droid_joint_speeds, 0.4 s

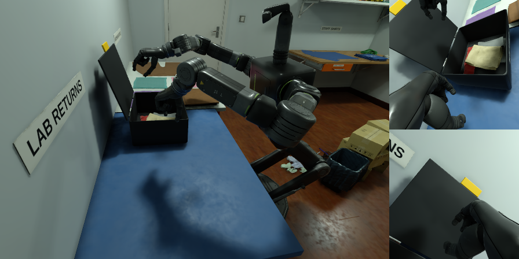R joints 116 28 -90 92 42 -70 73, 673 -83 303, 51 0 -86, 86 0 51, 22, tips 15 21 124, 15 73 126, 6 44 74, -10 40 66, -21 39 60. L joints 109 49 -82 92 101 -68 -7, 559 181 213, 0 0 -100, -64 77 0, 28, tips 15 -17 124, 15 -76 125, 6 -44 74, -10 -40 66, -21 -39 60. Torso joints 193. Base. Camera 615 850 577, -18 -82 -53, -98 18 5

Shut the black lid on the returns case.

[0.14, -0.13, 0.02, -0.39, -0.01, 0.21, -0.18, 0.74, 0.001, -0.004, 0.000, 0.000, 0.003, 0.000, 0.000, 0.000, 0.000, 0.000, 0.000, 0.000, 0.000, 0.000, 0.000, -0.01, 0.13, 0.02, 0.06, 0.04, -0.03, -0.07, 0.70, 0.000, 0.000, 0.000, 0.000, 0.000, 0.000, 0.000, 0.000, 0.000, 0.000, 0.000, 0.000, 0.000, 0.000, 0.000, 0.000, 0.000, 0.000, 0.000]
